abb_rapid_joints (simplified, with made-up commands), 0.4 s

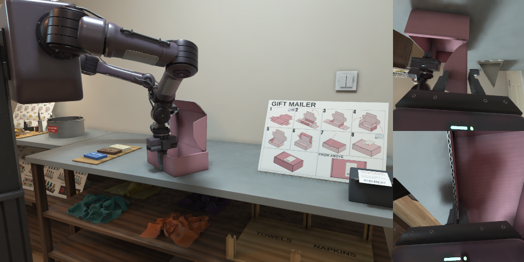R joints 79 17 -110 89 -66 -10 76, 428 -42 20, 0 0 -100, 100 -8 0, 3. L joints 78 39 -97 69 -42 45 39, 575 80 169, -6 -83 -56, 100 -7 0, 47. Torso joints 846. Base. Camera -149 -1012 378, 60 78 -19, 79 -62 -2
T_ROB_R: MoveAbsJ [78.5,17.1,-110.5,88.6,-65.6,-10.5,75.7], v10, fine, tool0;
T_ROB_R: g_MoveTo 2.6;
T_ROB_L: MoveAbsJ [78.4,39.1,-97.4,69.4,-41.7,45.2,38.6], v10, fine, tool0;
T_ROB_L: g_MoveTo 47.3;
Set_torso [846.2];
Set_base [0.0,0.0,0.0];

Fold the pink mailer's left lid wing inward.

T_ROB_R: MoveAbsJ [78.0,16.8,-110.9,87.9,-65.1,-10.7,75.2], v10, fine, tool0;
T_ROB_R: g_MoveTo 0.0;
T_ROB_L: MoveAbsJ [74.2,36.3,-94.2,65.5,-38.1,49.3,39.2], v80, fine, tool0;
T_ROB_L: g_MoveTo 18.9;
Set_base [0.0,0.1,0.0];
